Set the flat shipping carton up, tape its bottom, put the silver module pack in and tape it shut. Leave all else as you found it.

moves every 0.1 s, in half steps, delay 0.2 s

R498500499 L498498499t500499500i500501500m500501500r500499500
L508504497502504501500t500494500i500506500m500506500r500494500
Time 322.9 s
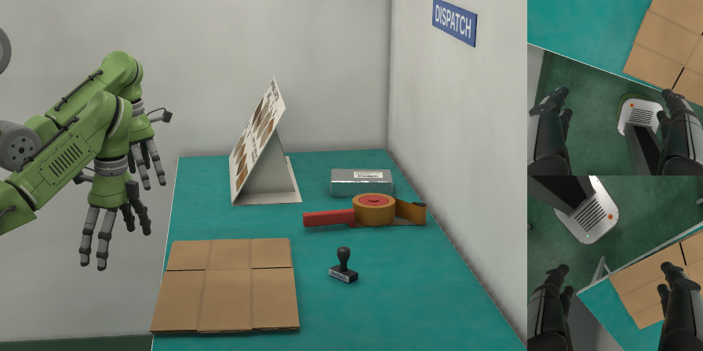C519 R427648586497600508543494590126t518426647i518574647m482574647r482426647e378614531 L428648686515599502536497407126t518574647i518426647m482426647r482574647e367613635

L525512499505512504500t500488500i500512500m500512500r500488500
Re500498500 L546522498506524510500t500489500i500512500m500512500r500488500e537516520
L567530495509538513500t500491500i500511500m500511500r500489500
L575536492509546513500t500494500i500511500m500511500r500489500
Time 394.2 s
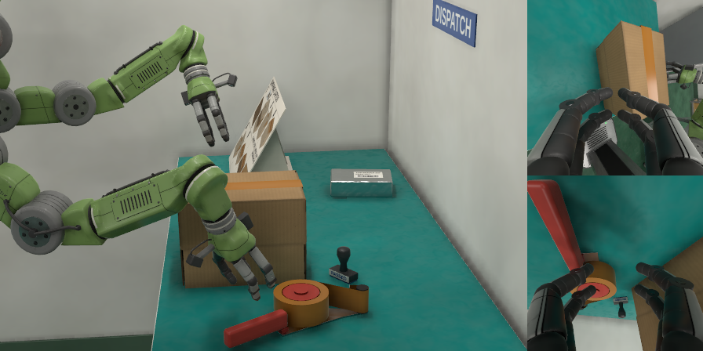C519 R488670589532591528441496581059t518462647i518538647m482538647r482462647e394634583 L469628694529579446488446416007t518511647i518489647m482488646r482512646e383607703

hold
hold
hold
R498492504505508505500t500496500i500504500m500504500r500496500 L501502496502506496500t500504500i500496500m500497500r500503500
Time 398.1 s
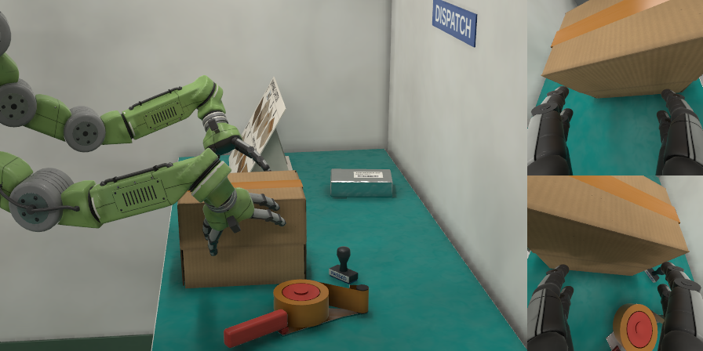C519 R486653613524569568592462506126t518426647i518574647m482574647r482426647e395623583 L481652684532568435408538494126t518574647i518425647m482426647r482574647e388622702

R494496531 L498496469
R495498522 L497498479
R497500512 L497500490
L499498496500500500500
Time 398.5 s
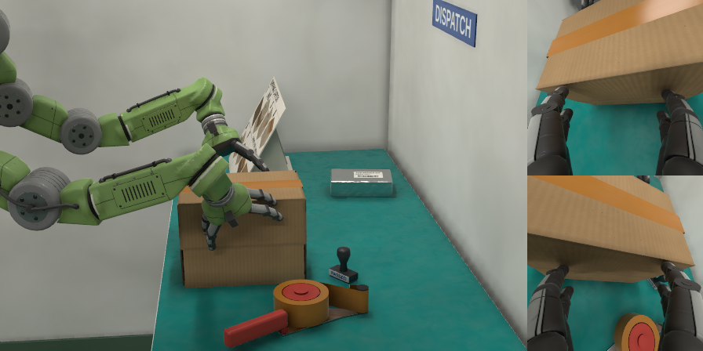C519 R485653619524569568592462506126t518426647i518574646m482574647r482426647e394624585 L481653678532569435408538494126t518574646i518425647m482426647r482574647e387624699

L499500496t501499501i500501500
Lt502499501
R498498504t501500500 L499496496
R498484504501500494500 L499484496499500494500
R499464504502500486500t502501500 L501466496500500486500
R501438504505500476500 L502438496499500476500t502497501
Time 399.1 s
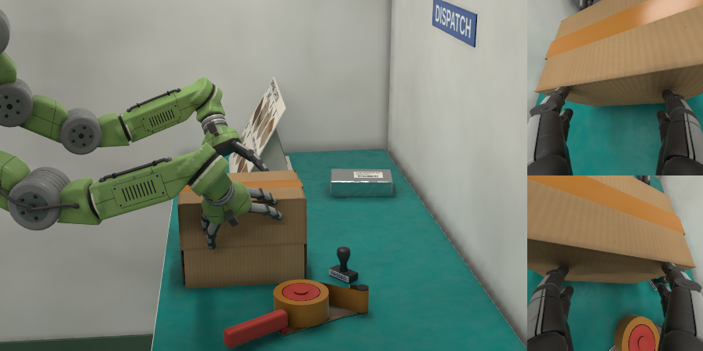C519 R485653620524569568592462506126t518426647i518575646m482574647r482426647e394624585 L481652678532569435408538494126t518575646i518426647m482426647r482574647e387624699

R501420504506498467500 L502418496498502466500
R503418504507498463500 L502416496499502462500t502497500i500500499
R505426505507498463500 L504426497499500462500
R505436505505498462500i500499501 L509436495499502462500t502497501
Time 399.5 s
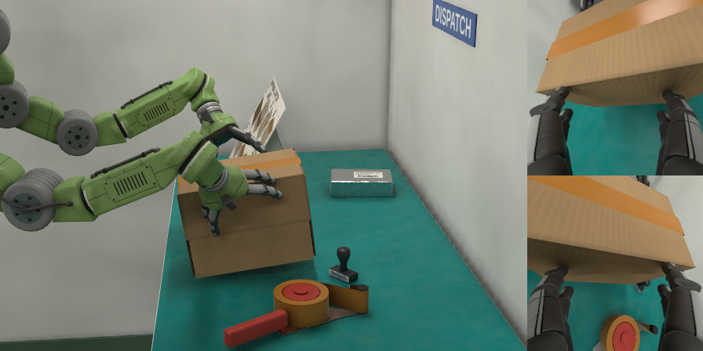C519 R486639620536561570583445505126t518425646i518575646m482574647r482426647e389624585 L482639678544561434417555496126t518575646i518426647m482426647r482574647e383625699

R507446505505498462500 L509446495499502462500t502496501
R507454505507498461500t502502501i500498501 L508454497497502461500t501496502i500501501
R507460505507498461500 L508458497497502459500i500501501
R507464505505498460500i500498500 L509462495499502460500t501495502
